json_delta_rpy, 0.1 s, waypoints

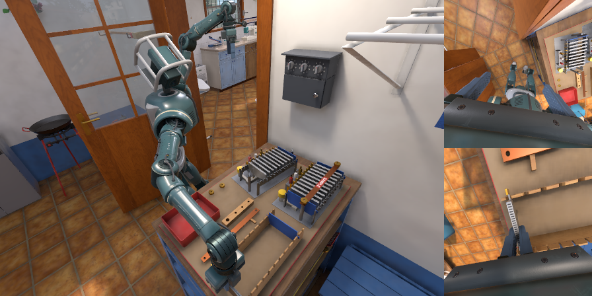R 189 -796 983, -1 -1 -100, 82 57 -1, 8. L 396 131 1448, 0 0 -100, 0 -100 0, 110. Base. Camera 193 -1086 1683, 7 82 -57, 99 -14 -9

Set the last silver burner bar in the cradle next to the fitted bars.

{"right": {"position": {"x": -0.6, "y": 0.8, "z": 11.0}, "rotation": {"roll": 0.3, "pitch": -0.4, "yaw": 0.0}, "grip": 0.00}, "base": {"forward": -0.6, "left": 0.0, "turn_left": 0.0}}
